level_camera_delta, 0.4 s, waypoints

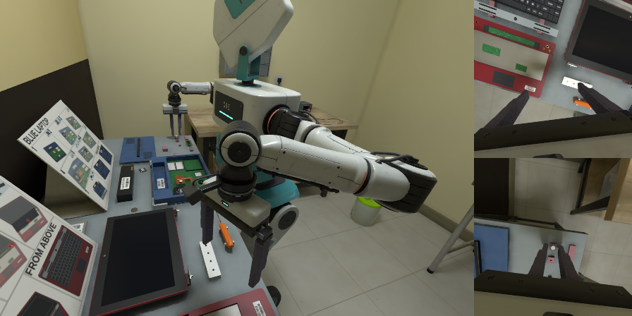R -312 476 1215, 1 100 0, 94 -1 35, 27. L 17 395 325, 0 100 0, -73 0 68, 128. Base. Camera 512, 4 45 89, 100 -9 0

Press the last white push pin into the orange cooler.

R500510499500500501500 L501500501500501500500 B500500500
